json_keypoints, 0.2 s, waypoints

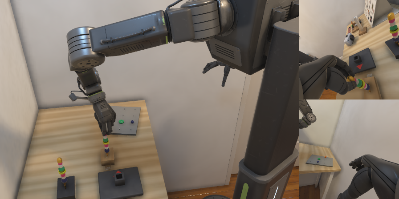R 280 -142 206, 19 47 -86, 91 25 34, 81, tips 13 -10 103, 18 89 104, 3 90 105, -11 90 102, -24 88 86. L 340 380 143, 0 0 -100, 100 -5 0, 9, tips 13 -28 104, 20 -50 105, 5 -50 105, -8 -36 47, -19 -35 43. Base. Camera -451 785 882, 65 -51 -57, -62 -78 -1
{"right": {"points": [257.3, -199.0, 308.8, 234.7, -154.7, 188.6, 325.9, -129.4, 222.9], "thumb": [12.6, -10.4, 103.3], "index": [17.7, 89.0, 104.3], "middle": [3.3, 89.6, 105.3], "ring": [-10.5, 89.9, 102.2], "little": [-23.6, 87.9, 85.7]}, "left": {"points": [340.5, 380.2, 262.7, 354.9, 379.1, 142.7, 326.0, 380.5, 142.7], "thumb": [13.2, -28.3, 104.0], "index": [20.2, -49.5, 104.9], "middle": [5.1, -50.2, 104.8], "ring": [-8.3, -36.3, 47.0], "little": [-18.5, -35.4, 42.6]}, "base": [0.0, 0.0, 0.000]}

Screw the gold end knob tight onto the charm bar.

{"right": {"points": [257.1, -199.0, 308.9, 234.4, -154.6, 188.7, 325.6, -129.3, 222.9], "thumb": [12.5, -10.3, 103.3]}, "left": {"points": [339.9, 380.5, 263.9, 354.9, 381.3, 143.9, 324.8, 378.8, 143.9], "thumb": [13.7, -27.7, 104.1], "index": [20.2, -51.0, 104.9], "middle": [5.1, -51.7, 104.8], "ring": [-8.4, -36.2, 47.0], "little": [-18.3, -35.2, 43.1]}, "base": [-0.2, 0.0, 0.000]}
